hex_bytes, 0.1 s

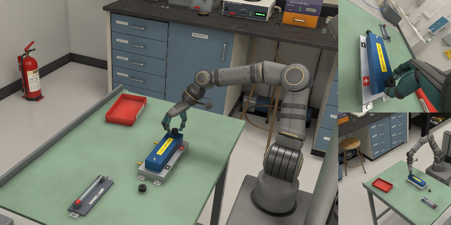R 59 755 1181, 0 100 0, -96 0 -27, 31, tips 12 17 104, 17 61 105, 3 61 105. Base. Camera 842, 3 50 86, 100 -5 0

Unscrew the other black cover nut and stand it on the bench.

8067FF7F980B80B9F49C6800800800800800800800800800800800800
